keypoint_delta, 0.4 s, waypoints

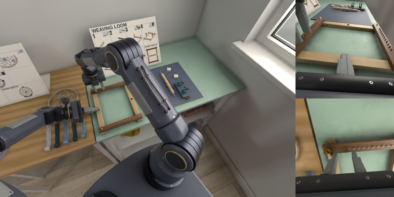R -289 646 508, 0 100 0, 93 0 37, 34. L -290 672 381, 83 41 38, 42 0 -91, 0. Base. Head -35 56. Camera 703, 0 83 56, 100 0 0

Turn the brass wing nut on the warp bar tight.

R473500487497499498505499501 L498510498496510499496510499 B500500500 E500500
